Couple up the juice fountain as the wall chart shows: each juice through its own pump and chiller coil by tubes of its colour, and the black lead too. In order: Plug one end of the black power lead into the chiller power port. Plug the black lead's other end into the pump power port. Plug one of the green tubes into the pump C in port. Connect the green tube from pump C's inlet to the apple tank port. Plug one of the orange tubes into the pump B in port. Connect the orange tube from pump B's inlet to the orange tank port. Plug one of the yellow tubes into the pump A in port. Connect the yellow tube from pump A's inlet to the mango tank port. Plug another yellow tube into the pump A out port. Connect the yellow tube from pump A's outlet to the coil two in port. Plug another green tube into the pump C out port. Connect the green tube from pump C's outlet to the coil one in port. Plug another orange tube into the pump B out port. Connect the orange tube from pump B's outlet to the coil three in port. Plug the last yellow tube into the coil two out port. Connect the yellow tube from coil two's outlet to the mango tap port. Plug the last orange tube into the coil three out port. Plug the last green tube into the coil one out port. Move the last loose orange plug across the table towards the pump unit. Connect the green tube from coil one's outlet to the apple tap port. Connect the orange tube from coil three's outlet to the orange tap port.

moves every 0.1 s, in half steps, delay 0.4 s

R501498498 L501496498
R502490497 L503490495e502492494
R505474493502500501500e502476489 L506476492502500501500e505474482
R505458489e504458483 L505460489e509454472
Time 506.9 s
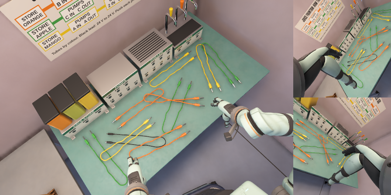C567 R552692308500600500462500592081t513490603i518589604m503590605e631676282 L476676253500600500539500408081t513510603i518411604m503410605e449683191

R505448489502500501500e504448481 L505448489e511444474
R503442495e499444480 L503442492e514442480
R502450501e497450483 L500450500e510448485
R499460502e499454487 L501460503e506454487
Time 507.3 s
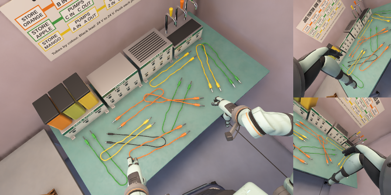C567 R553688308500600500462499592081t513490603i518589604m503590605e631674281 L476673253500600501538501408081t513510603i518411604m503410605e450680189

R499462502e499454487 L501460503e506454487
R500460500e499456487 L500458500e506454487
R503462499e500458490 L501462498e505458489
R502464501e500458490 L502464501e504458491
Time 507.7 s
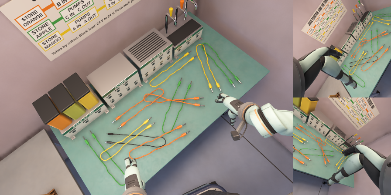C567 R553677306500600501462499592081t513490603i518589604m503590605e631662276 L476661251500600500538501408081t513510603i518411604m503410605e453667184

R501468503500500500500e498458492 L499466504e503458492
R499478504e499464494 L499476504e501464491
R499492504e498482499 L499492504
R499500502500500500500 L499500502500500500500
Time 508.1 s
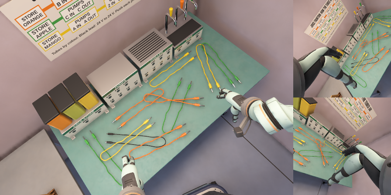C567 R553668307500600501462499592081t513490603i518589604m503590605e631652273 L476652252500600500539501408081t513510603i518411604m503410605e454656181

L500498500
hold
L503494495500500500500
Lt500498501i500502501m500502500
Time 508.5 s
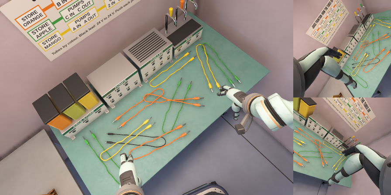C567 R552665308500600500462500592081t513490603i518589604m503590605e631644272 L476649253500600500539500408081t513510603i518411604m503410605e454649180

L501502496500504500500t500493501i500507501m500508500
L497516498500510500500t500489501i500511501m500512500
L492534497500518500500t500488500i500512500m500512500
L489552495500526503500t500488500i500511500m500512500
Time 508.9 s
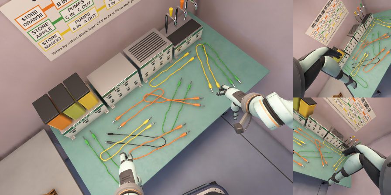C567 R552665308500600500462500592081t513490603i518589604m503590605e631644272 L475649253500600500538500408081t513510603i518411604m503411605e454649180

R502496497 L487562494500532503500t500488500i500511500m500512500
L487566494499534502500t500486500i500512500m500512500
L487566494499536502500t500487500i500511500m500512500
L486566495500536503500t500489500i500512500m500512500
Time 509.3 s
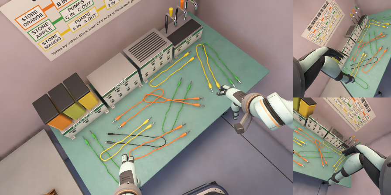C567 R552665308500600500462500592081t513490603i518589604m503590605e631644272 L474656253499600500528500404062t513498605i518424605m503423605e452653178

L486568495500536503500t500495500i500506500m500505500
L486568495500536503500t500497500i500505500m500504500
L485568494500534503500i500503499
L485568494500534500500t501488497i500510498m500505499
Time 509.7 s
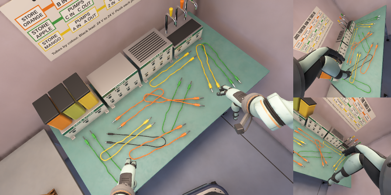C567 R552665308500600500462500592081t513490603i518589604m503590605e631644272 L471671252497600500502500400032t513483605i518438606m503438605e446663172

L487568494500536500500t500498500i500502500m500501500
L486568495500536503500i500498500
L486568495502536504500i500495501
L486568495503536502500
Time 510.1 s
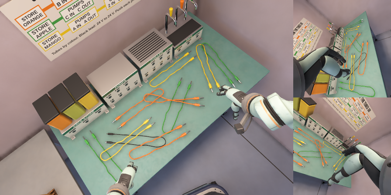C567 R552665308500600500462500592081t513490603i518589604m503590605e631644272 L467688251495600502475500403021t513478605i518445605m503444605e443670164

L486568495502536501500
L486570495500536503500
L487570494502534504500
L486568495503534502500
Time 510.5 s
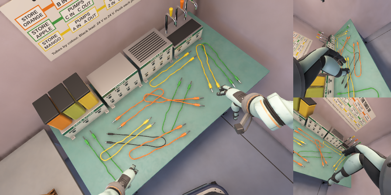C567 R552665308500600500462500592081t513490603i518589604m503590605e631644272 L464702251494600504452500412018t513476604i518446605m503445605e443674160

L486568495502536501500
L486568495502536501500
L486564495503534502500e494512523
L487558494503530502500
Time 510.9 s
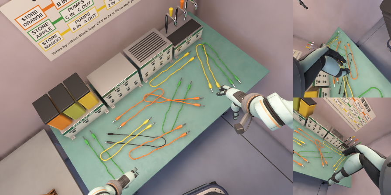C567 R552665308500600500462500592081t513490603i518589604m503590605e631644272 L460718250494600507430501429020t513477605i518445605m503445605e442677160

L492540494500522503500
L497526498500514503500
L500512497502508501500
L501500498
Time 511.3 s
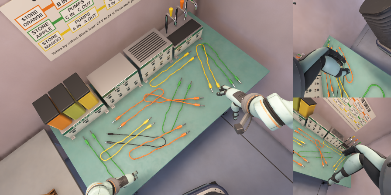C567 R552665308500600500462500592081t513490603i518589604m503590605e631645272 L456736249496599510412502453020t513477605i518445605m503445605e440681164

hold
hold
hold
hold
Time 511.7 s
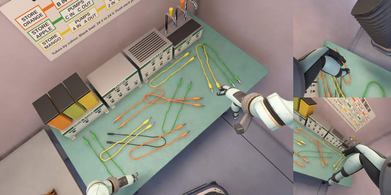C567 R552665308500600500462500592081t513490603i518589604m503590605e631645272 L455742249497599511408501462020t513477605i518445605m503445605e439683167

L502494497
L504492498
hold
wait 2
R500500497497500500500
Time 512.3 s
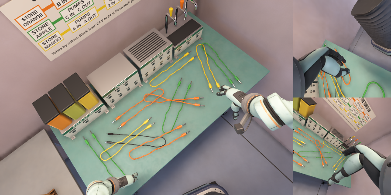C567 R552665308500600500462500592081t513490603i518589604m503590605e631645272 L455741249497599511408501462020t513477605i518445605m503445605e439683167

R496504495492500504500
R491512489489498509500
R484520484483498515500e503510509
R479526478473498518500e504514512
R472530471465500522500e505522518
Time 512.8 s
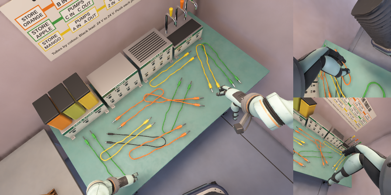C567 R552665308500600499462500592081t513490603i518589604m503590605e631645272 L456741249497599511408501462020t513477605i518445605m503445605e439683167

R466532464458502529500e505528521
R464530458448504532500e508534523 L501498498
R463522452439508535500e509540526
R462510449429512538500e513544526
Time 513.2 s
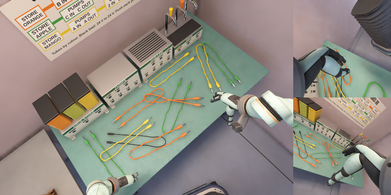C567 R547671303488598482460512591081t513490603i518589604m503590605e631647274 L456741249497599511408501462020t513477605i518445605m503445605e439683167

R464500453418518540500e518550527
R467486460408524541500e516550526
R472472473400528538500e519558525
R480460493390532535500e520560524
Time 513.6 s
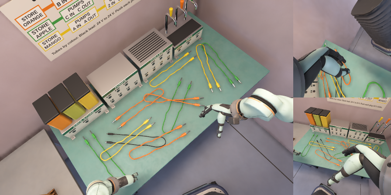C567 R537677292464576446458539582081t513490603i518589604m503590605e633654279 L455741249497599511408501462020t513477605i518445605m503445605e439683167

R489452519379536533500e524566522
R500452546373538528500e527566517
R512460577370540526500e531566512
R522476605369544523500e531562507
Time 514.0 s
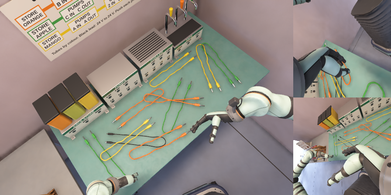C567 R529672284440521423455571555081t513490603i518589604m503590605e636665284 L456741249497599511408501462020t513477605i518445605m503445605e439683167

R536502627369546521500e535562502
R548536638368546518500e534562500
R558572638366544514500e535560495
R567606625364544510500e538556490
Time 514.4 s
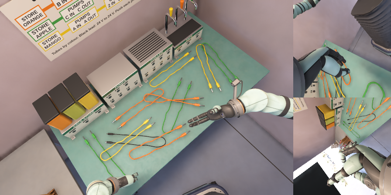C567 R528660299425440473442580484081t513490603i518589604m503590605e642678288 L456741249497599511408501462020t513477605i518445605m503445605e439683167

R572634599365542506500
R574656566367536502500
R575664533369534499500e537544482
R578660503378532493500e536544479
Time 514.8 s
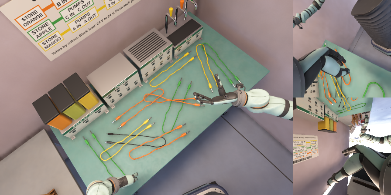C567 R539671332438451561422532446081t513490603i518589604m503590605e650691288 L456741249497599511408501462020t513477605i518445605m503445605e439683167

R585644479395528486500e536532476
R594618466415520475500e538522473
R602594459431510469500e535518474
R602568452445500467500e537508472
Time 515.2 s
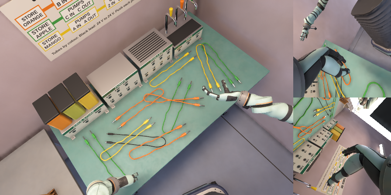C567 R554704346458522588409486460081t513490603i518589604m503590605e658701284 L456741249497599511408501462020t513477605i518445605m503445605e439683167

R595546447454490468500e534502472
R586528443459484474500e526502477
R574514442467480482500e522504479
R564506447471478485500e521498480
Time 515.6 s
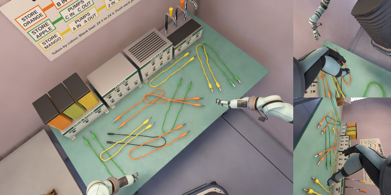C567 R578736337481582554402486488081t513490603i518589604m503590605e667707278 L456741249497599511408501462020t513477605i518445605m503445605e439683167

R555500453476478488500e515496486
R545494460481480492500e510500490
R535492468487484494500e509498491
R527494475491486496500e507496493
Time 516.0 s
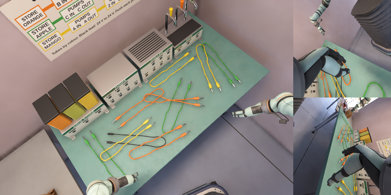C567 R596743323492596526403498478081t513490603i518589604m503590605e675708271 L456741249497599511408501462020t513477605i518445605m503445605e439682167

R519494484494490498500e501500498
hold
R502496497
hold
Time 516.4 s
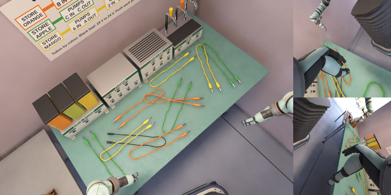C567 R606742314494599513406499465081t513490603i518589604m503590605e678707268 L456741249497599511408501462020t513477605i518445605m503445605e439683167

hold
hold
hold
hold
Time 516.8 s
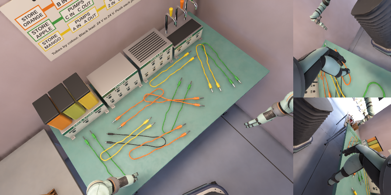C567 R607742313494599511408499462081t513490603i518589604m503590605e679707267 L456741249497599511408501462020t513477605i518445605m503445605e439682167

R502494497
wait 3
E497506
E488526
E474556
E462581
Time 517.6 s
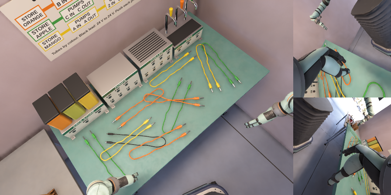C567 R607742313494599511408499462081t513490603i518589604m503590605e679707267 L456741249497599511408501462020t513477605i518445605m503445605e439682167

E458589
E464575
E478546
hold
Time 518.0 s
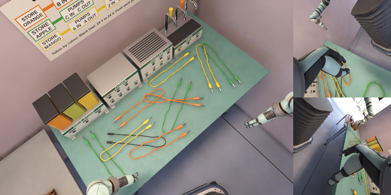C567 R607742313494599511408499462081t513490603i518589604m503590605e679707267 L456741249497599511408501462020t513477605i518445605m503445605e439682167

hold
hold
hold
hold
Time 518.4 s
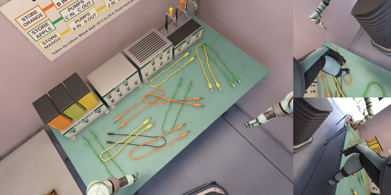C567 R607742313494599511408499462081t513490603i518589604m503590605e679707267 L456741249497599511408501462020t513477605i518445605m503445605e439682167

hold
B501500501
B506500503
B515499507
B525499511
R498502506 B534499515
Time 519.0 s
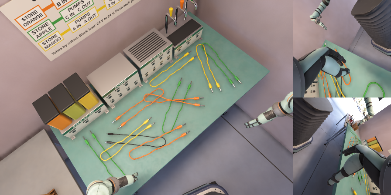C567 R607742313494599511408499462081t513490603i518589604m503590605e679707267 L456741249497599511408501462020t513477605i518445605m503445605e439682167

B542499519
B548499523
B554499526
B558499527
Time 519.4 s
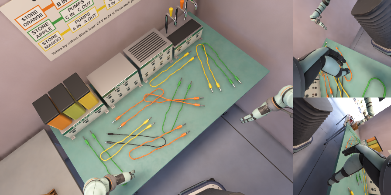C567 R601741321494599511409499459081t513490603i518589604m503590605e675707275 L451741253496599512409501459020t513477605i518445605m503445605e437682170

B561499529
B563499530
B564499529
B562499528
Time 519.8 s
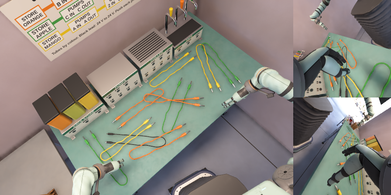C567 R582741344493599510412499453081t513490603i518589604m503590605e660707301 L437741265495599511412501453020t513477605i518445605m503445605e430682180

B559500528
B554500526
B548499523
B542499519
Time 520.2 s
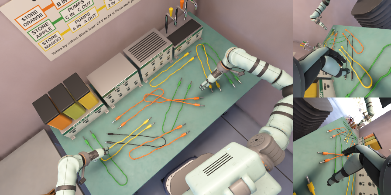C567 R559742367492599510416499446081t513490603i518589604m503590605e637707334 L421741277495599511416501446020t513477605i518445605m503445605e419682193

R504496495500500500500 B534499516
B526499512
B516499507
B507500503
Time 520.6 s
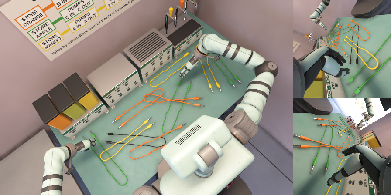C567 R531742389492599509421499439081t513490603i518589604m503590605e615706361 L402741287494599510421501439020t513477605i518445605m503445605e409682203

hold
hold
hold
hold
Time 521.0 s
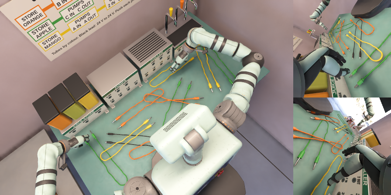C567 R521742397492599508423499436081t513490603i518589604m503590605e604706374 L395741291494599510423501436020t513477605i518445605m503445605e404682207

hold
hold
hold
Li500499500
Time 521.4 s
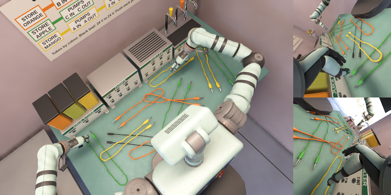C567 R521742397492599509423499436081t513490603i518589604m503590605e603707374 L395741291493599510423501436020t513477605i518445605m503445605e404682208

Lt499507501i499491502m500505497
Lt500519502i498479502m501516482
Lt500528500i496472499m501518468
Lt501527497i496477496m500510466
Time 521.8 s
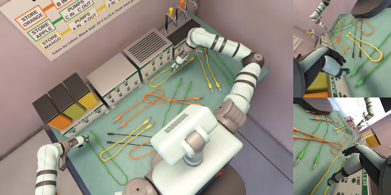C567 R521742397492599509423499436081t513490603i518589604m503590605e603707374 L395741291493599510423501436020t513477605i518444605m503445605e404682208

Li498486496m500503477
Li498494498m501500491
Lt500503499m501501495
hold
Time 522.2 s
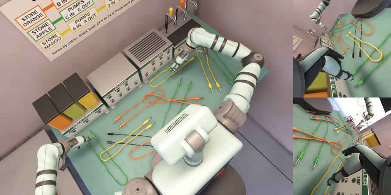C567 R521742397492599509423499436081t513490603i518589604m503590605e603707374 L395741291493599510423501436039t512494607i516425608m504460587e404682208

hold
L506502502502496501500t500493501i500503501
L512510507502490501500t500489498i500509500
L521520512503480503500t500486493i500511496
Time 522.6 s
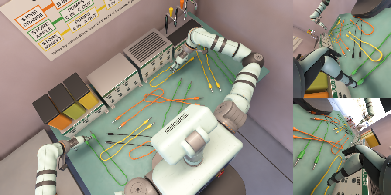C567 R521742397492599509423499436081t513490603i518589604m503590605e603707374 L395741291493599510423501436061t513510603i513412604m505463564e404682208

L529528519503472505500t500487487i500512490
L533532523505470507500t500489489i500511488
L536534525505468507500t500489493i500510491
L536534525505466507500t501491497i501510495
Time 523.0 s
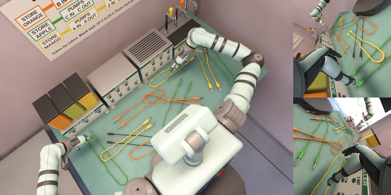C567 R521742397492599509423499436081t513490603i518589604m503590605e603707374 L397743292492599510427501432048t513501603i513418605m505464563e404683208

L536534525505466507500t500494499i501509499
L536536525504468508500i501505500
L538534526504468508500t500499500i501505500
L538534526504468508500
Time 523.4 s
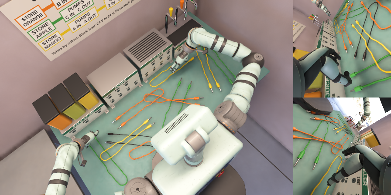C567 R521742397492599509423499436081t513490603i518589604m503590605e603707374 L404751298485598510446500416026t513487591i513433592m505464563e404683207

L536534525504466508500t500499500
L534534525504468508500t501497500i500501500
L529532524502472507500t500499499i500502499
L520526517503480505500t501494498i501508497m500500498
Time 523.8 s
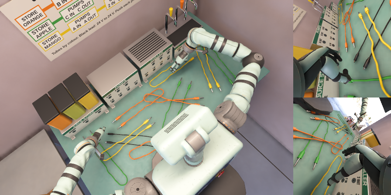C567 R521742397492599509423499436081t513490603i518589604m503590605e603707374 L411760304477597507468499405018t514482591i514441592m505464563e401686212

L511518509502488504500t500499500i500501500m499500500
L504508501t500494499i500504499m500500499
Lt500501501i499496502m500500501
L501498498
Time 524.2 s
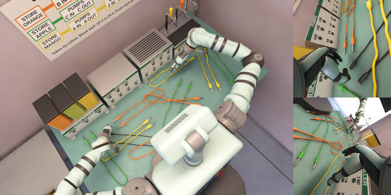C567 R521742397492599509423499436081t513490603i518589604m503590605e603707374 L418768309472596502490500401014t514480590i515444591m505464562e398696223

hold
hold
hold
L500498497
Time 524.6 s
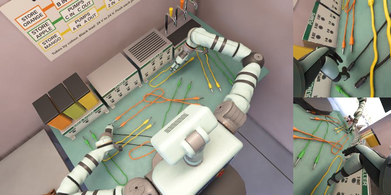C567 R521742397492599509423499436081t513490603i518589604m503590605e603707374 L419770310470596502493500400010t514477590i515445591m505464562e397700225

L498498496
hold
hold
hold
L500510500
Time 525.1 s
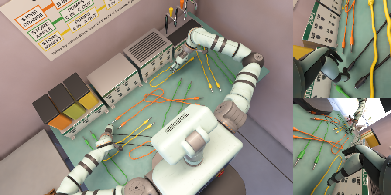C567 R521742397492599509423499436081t513490603i518589604m503590605e603707374 L419770310470596502493500400013t514479590i514443592m505464562e397700225

L500522503
L499526502
L500524500
L501512498
Le499496502
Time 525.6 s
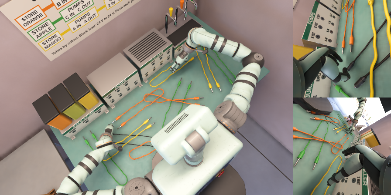C567 R521742397492599509423499436081t513490603i518589604m503590605e603707374 L418771310470596502493500400013t514479590i514443592m505464562e397701225

hold
hold
L501498498
L501500498
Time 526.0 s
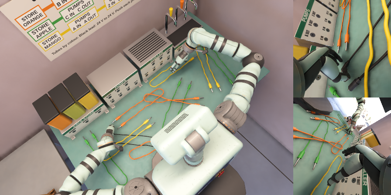C567 R521742397492599509423499436081t513490603i518589604m503590605e603707374 L418776310470596502493500400013t514479590i514443592m505464562e397704227

L501502498
L501504498
L501504498
L500504497
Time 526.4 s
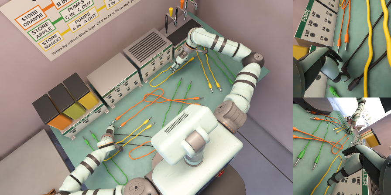C567 R521742397492599509423499436081t513490603i518589604m503590605e603707374 L418776310470596502493500400013t514479590i514443592m505464562e397704227

L500504497
L501504498
L501504498
L501504498
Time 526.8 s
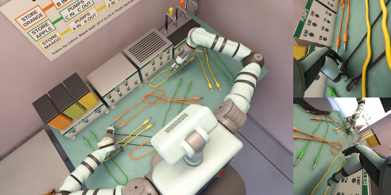C567 R521742397492599509423499436081t513490603i518589604m503590605e603707374 L418778310470595502493500400013t514479590i514443592m505464562e397705227

L501498498i500499500
hold
hold
Li500499501
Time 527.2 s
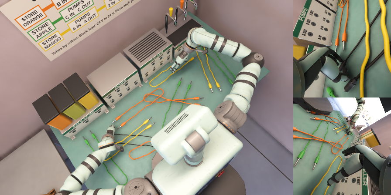C567 R521742397492599509423499436081t513490603i518589604m503590605e603707374 L418779310470595502493500400013t514479590i514443591m505464562e397705227

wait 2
Lt500498500i500501501
Lt500495500i500504501
Li500505500
Li500505500
Li501505500
Lt500498500i500505500
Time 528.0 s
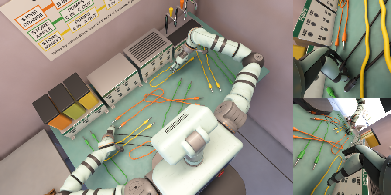C567 R521742397492599509423499436081t513490603i518589604m503590605e603707374 L418779310470596502493500400013t514478591i514443591m505464562e397705227

Lt500498500i500505500
Lt500497500i500505500
Lt500500499i500501499
Lt501497497i501504497m500500498
